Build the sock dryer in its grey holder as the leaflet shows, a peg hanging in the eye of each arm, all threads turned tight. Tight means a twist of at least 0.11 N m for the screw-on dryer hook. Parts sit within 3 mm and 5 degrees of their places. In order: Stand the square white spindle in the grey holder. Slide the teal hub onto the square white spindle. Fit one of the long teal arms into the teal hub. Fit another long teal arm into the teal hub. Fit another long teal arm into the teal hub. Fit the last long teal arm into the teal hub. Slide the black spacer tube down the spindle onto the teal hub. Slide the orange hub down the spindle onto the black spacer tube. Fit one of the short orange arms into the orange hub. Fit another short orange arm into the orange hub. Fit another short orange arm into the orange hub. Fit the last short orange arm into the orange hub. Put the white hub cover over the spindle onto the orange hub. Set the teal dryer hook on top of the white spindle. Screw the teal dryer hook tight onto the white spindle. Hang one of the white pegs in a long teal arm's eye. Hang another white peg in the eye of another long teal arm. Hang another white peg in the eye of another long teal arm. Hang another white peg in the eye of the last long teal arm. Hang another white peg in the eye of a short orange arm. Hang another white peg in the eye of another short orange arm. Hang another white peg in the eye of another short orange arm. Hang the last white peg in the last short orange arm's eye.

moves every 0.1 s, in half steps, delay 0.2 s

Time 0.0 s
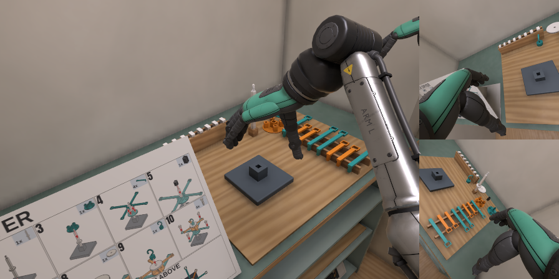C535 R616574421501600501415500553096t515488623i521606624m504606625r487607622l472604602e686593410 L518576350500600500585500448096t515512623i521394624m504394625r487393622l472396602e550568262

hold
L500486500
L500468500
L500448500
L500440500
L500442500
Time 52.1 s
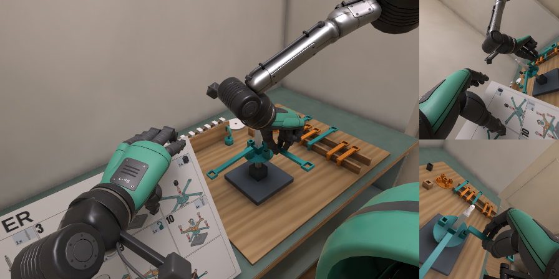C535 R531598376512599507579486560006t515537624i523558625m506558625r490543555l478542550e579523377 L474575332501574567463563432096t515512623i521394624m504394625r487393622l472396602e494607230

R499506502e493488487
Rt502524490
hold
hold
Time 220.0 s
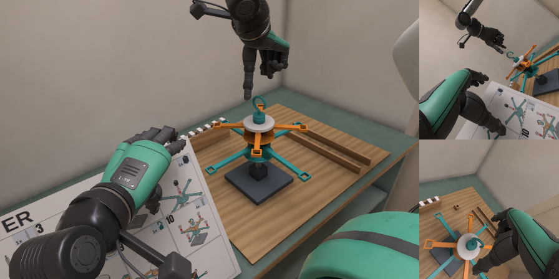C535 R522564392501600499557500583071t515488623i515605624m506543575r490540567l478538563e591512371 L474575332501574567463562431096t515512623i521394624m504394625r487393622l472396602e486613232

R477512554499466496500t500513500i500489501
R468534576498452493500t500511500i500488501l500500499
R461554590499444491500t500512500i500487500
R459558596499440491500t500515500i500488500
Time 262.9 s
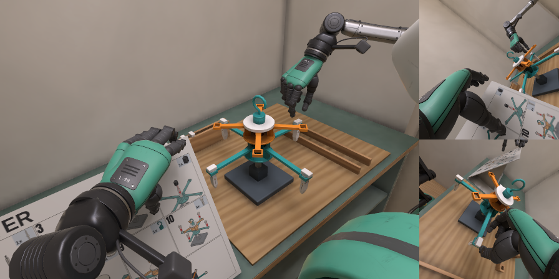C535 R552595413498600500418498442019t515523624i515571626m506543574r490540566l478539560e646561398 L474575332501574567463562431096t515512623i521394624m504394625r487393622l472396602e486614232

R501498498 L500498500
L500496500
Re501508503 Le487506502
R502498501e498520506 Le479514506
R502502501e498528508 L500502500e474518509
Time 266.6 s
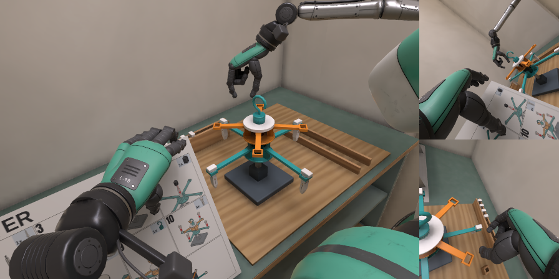C535 R509586424496599489403500526020t515522624i515571626m506543574r490540566l478539560e613538396 L474575332501574567463562431096t515512623i521394624m504394625r487393622l472396602e481617234

R395552528496558507500e396524484
R395556526496556507500e394544483
R400558525496556505500e394560477
R409560522494552505500e395572473 Le500498500
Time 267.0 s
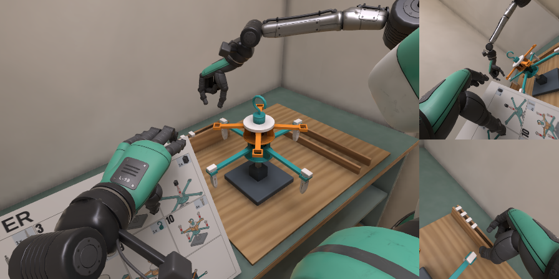C535 R488595429489599487421499562020t515522624i515571626m506543574r490540566l478539560e592542392 L474575332501574567463562431096t515512623i521394624m504394625r487393622l472396602e481617234

R439568514496538505500e428566481
R470570507499520504500
R493552502501508503500
R500530500
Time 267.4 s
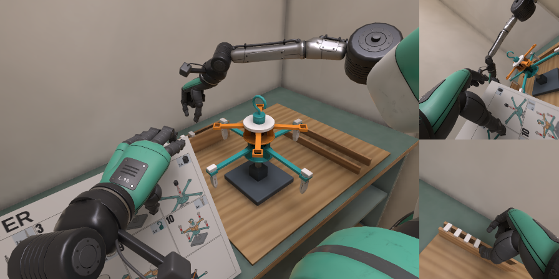C535 R474608433484598487440501580020t515522624i515571626m506543574r490540566l478539560e577554389 L474575332501574567463562431096t515512623i521394624m504394625r487393622l472396602e481617234

R501514498e501510504
Re500514506
hold
hold
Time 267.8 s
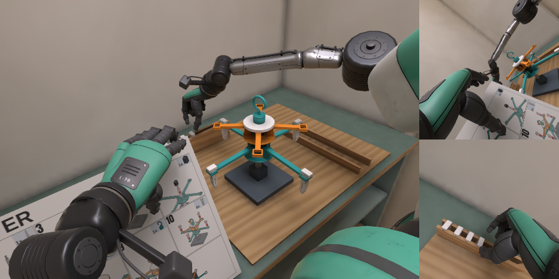C535 R474612433483598488441500581020t515522624i515571626m506543574r490540566l478539560e577557389 L474575332501574567463563431096t515512623i521394624m504394625r487393622l472396602e481617234

hold
R500500500
hold
R500510500
R497526503499500497500
R495536503
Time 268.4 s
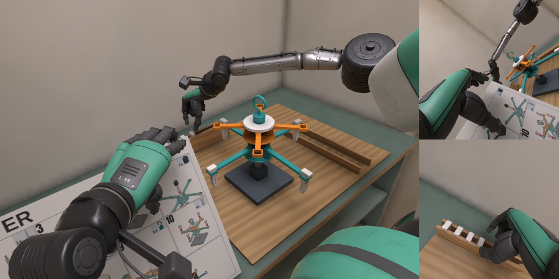C535 R474613433483598488441499581020t515522624i515571626m506543574r490540566l478539560e577558390 L474575332501574567463563431096t515512623i521394624m504394625r487393622l472396602e481617234

R494536500
R497524497
R499512497
hold
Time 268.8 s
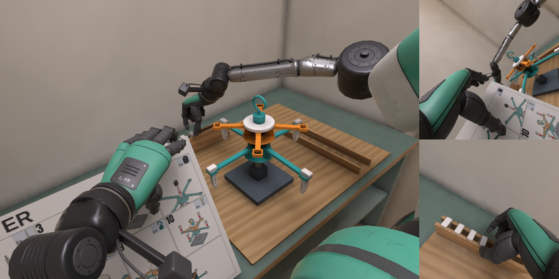C535 R473619433484598487441501581020t515522624i515571626m506543574r490540566l478539560e575562389 L474575332501574567463562431096t515512623i521394624m504394625r487393622l472396602e481617234

hold
hold
Rt500505500i500494500
hold
Rt500505500i500494500
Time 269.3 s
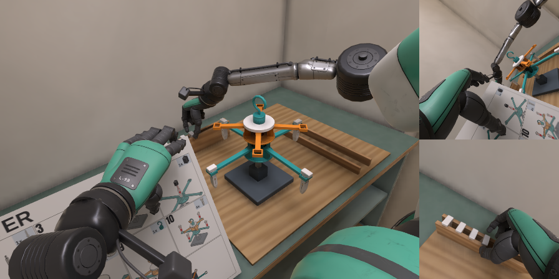C535 R473620433484598487441501581019t515523624i515570626m506543574r490540566l478539560e574562389 L474575332501574567463562431096t515512623i521394624m504394625r487393622l472396602e481617234

Rt500505500i500494500
Rt500505500i500494500
Rt500499500i500493500
Rt500502499i500496499
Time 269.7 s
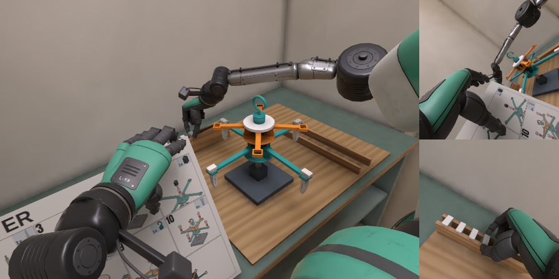C535 R473620433484598487441501581011t515528625i516563626m506543574r490540566l478539560e574562389 L474575332501574567463562431096t515512623i521394624m504394625r487393622l472396602e481617234

Rt500507498i501493498m500500499r500500499l501500499
Rt501514496i502491496m500500497r500500497l501500497
Rt501515496i502489496
R500488500m500500497r500500497
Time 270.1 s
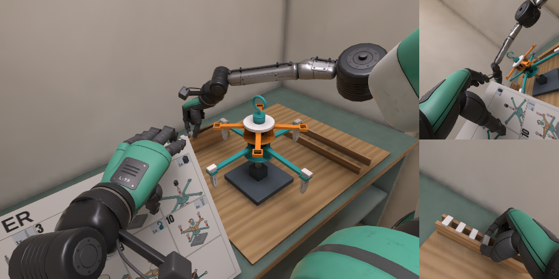C535 R473620433484598487441501581010t515527624i516561626m506544573r490540565l479539559e574562389 L474575332501574567463562431096t515512623i521394624m504394625r487393622l472396602e481617234

R500466500t501513497m500500497r500500497l501500497
R500446500m500500497
R502438501m500500497r500500497
R502440501m500500497r500501497l500500498
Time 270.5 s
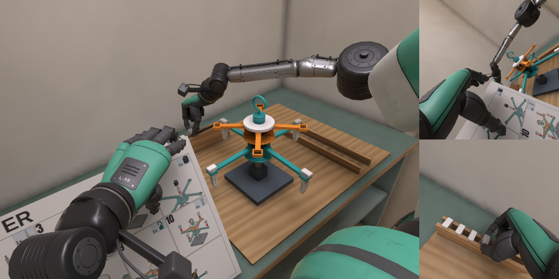C535 R473614433484598488441501581009t515528624i516561625m506544569r490540561l479539555e575560389 L474575332501574567463562431096t515512623i521394624m504394625r487393622l472396602e481617234

R500440500
R503442484500504500500m500500497r500501497l500501498e506462494
R508444456500512500500e518442495
R517446428500520500500m500500497r500501498e530424493
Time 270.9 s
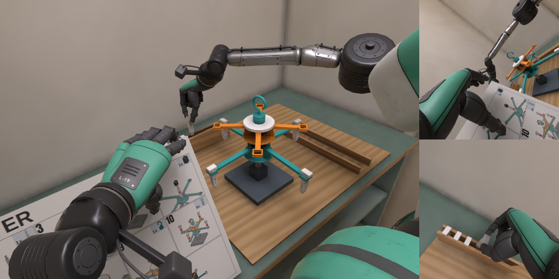C535 R473603432484598488442501581009t515528624i516561625m506544566r490540558l479540553e575555388 L474575332501574567463562431096t515512623i521394624m504394625r487393622l472396602e481617234

R523448402498526499500m500501498l500501499
R528452391498530499500e530432484
R529452388499532497500t502513497m500501499r499501499
R534452391501534498500
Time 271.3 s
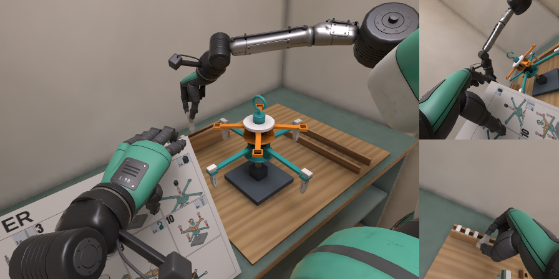C535 R477592415481598491456500590010t515528624i516561625m506545563r490541557l479541552e582540385 L474575332501574567463563431096t515512623i521394624m504394625r487393622l472396602e481617234

R543454392499534497500
R553454397498534499500e521438460
R564456403499532497500
R575458410499532497500e530458478
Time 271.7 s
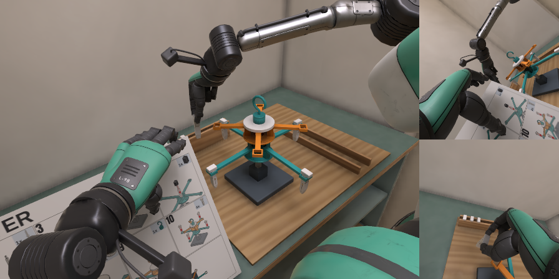C535 R485583394479598495479500598010t515529624i516561625m506545563r490542556l478541551e586528379 L474575332501574567463563431096t515512623i521394624m504394625r487393622l472396602e481617234

R583462415499532497500e534478498
R589462423499532497500e537484503
R592462428499530497500e538476493
R586468435499528497500e536472484
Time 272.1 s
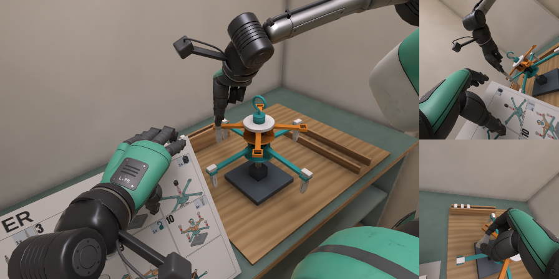C535 R501575377479598500501500600010t515529624i516561626m506545563r490542556l478541551e593521376 L474575332501574567463563431096t515512623i521394624m504394625r487393622l472396602e481617234

R572478445499524497500e528474484
R550496461497516497500e516486490
R524506483
R506514495
